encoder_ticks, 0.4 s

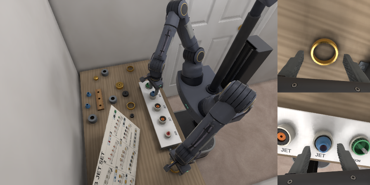R joints -20 30 11 113 -30 52 36, 381 -59 950, 1 0 -100, 25 -97 0, 51. L joints 7 30 -27 108 -8 35 -12, 390 392 858, 0 0 -100, 21 -98 0, 76. Torso joints 515. Base. Camera 648 570 1812, -16 -59 -79, -97 25 0
1825,2385,2168,3330,1708,2635,2457,51,2130,2385,1745,3282,1960,2445,1914,76,515,0,0,2048

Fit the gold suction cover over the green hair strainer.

1902,2382,2143,3247,1726,2681,2368,77,2130,2386,1745,3282,1960,2445,1914,76,515,0,0,2048
